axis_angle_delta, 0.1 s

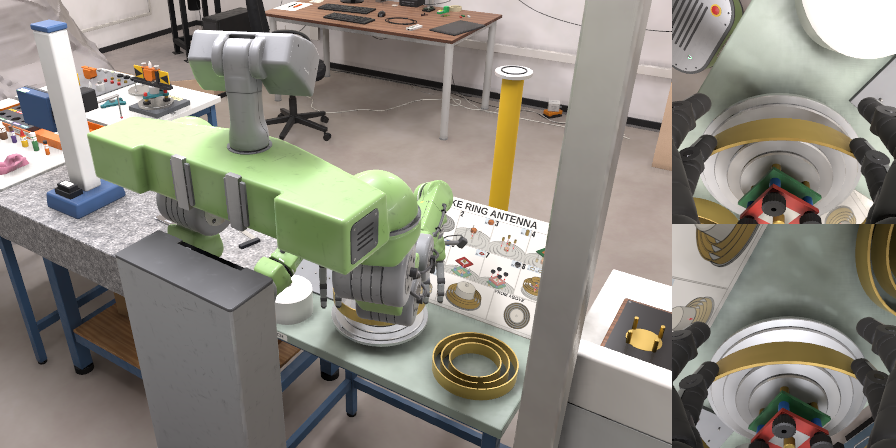R 636 -6 125, 0 -1 -100, -79 -62 0, 111, tips 18 -64 146, 18 64 147, -18 65 147, -18 -65 147. L 477 195 123, -1 0 -100, 78 62 0, 112, tips 19 64 147, 18 -64 147, -18 -64 146, -18 65 147. Base. Camera -641 -668 1139, 69 52 -50, 59 -81 -2

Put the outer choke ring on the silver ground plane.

right position: -0.3 0.2 -1.9; rotation: 0.74 0.59 -0.34 0.4; gripper: 11.2; thumb: 0.0 0.1 0.0; index: 0.0 0.0 0.0; middle: 0.0 -0.5 0.1; ring: 0.0 0.5 0.1
left position: 0.2 -0.4 -1.6; rotation: -0.78 -0.61 0.13 0.5; thumb: 0.0 0.0 0.0; index: 0.0 0.0 0.0; middle: 0.0 0.5 0.1; ring: 0.0 -0.6 0.1
base: 0.0 0.0 0.0
